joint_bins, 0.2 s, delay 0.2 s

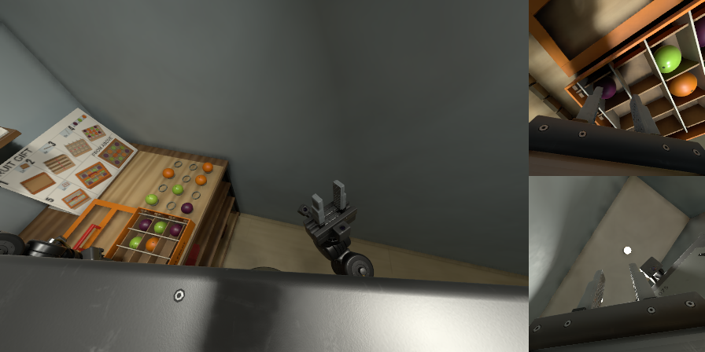R joints -21 -1 -8 129 -34 53 -6, 284 -109 482, 18 30 94, -56 82 -15, 40. L joints 51 97 -111 118 -33 -20 -45, 162 555 109, 0 0 -100, 58 -82 0, 45. Torso joints 897. Base. Camera 119 4 781, 56 3 -83, 5 -100 0

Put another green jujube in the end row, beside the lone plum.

127 128 128 129 128 129 128 93 136 108 144 110 105 136 138 105 128 128 128 128
